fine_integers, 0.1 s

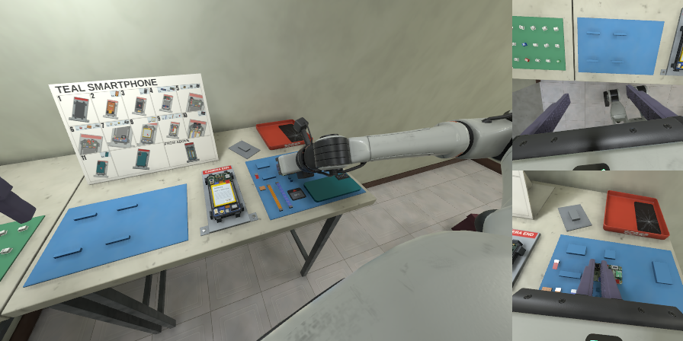R 492 -333 25, 70 -13 -71, -18 -98 0, 13. L 418 249 208, 0 0 -100, 0 -100 0, 128. Head -28 42. Camera 143 -40 408, 65 -35 -67, -48 -88 0
49239,-33295,2493,28274,-2624,11745,1344,41833,24884,20796,31413,28,14,12800,-4971,7334

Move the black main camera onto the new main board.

49239,-33296,2744,28295,-2630,11733,645,41839,24866,20789,31414,22,12,12800,-4963,7335
